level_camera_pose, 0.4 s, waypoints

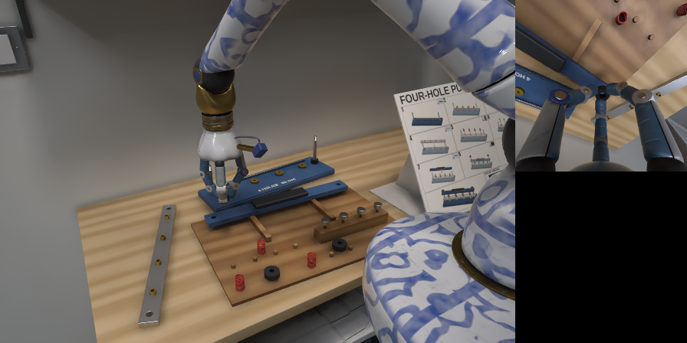R -84 386 677, 0 100 0, -85 0 -53, 15, tips 0 -14 146, 15 8 147, -13 7 146. Base. Camera 488, -2 44 90, 100 4 0
R479597419500600500415500447015t500500500i500500500m500500500 B500500500

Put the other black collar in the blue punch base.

R468587451499600500400499491000t500511494i483490489m515494492
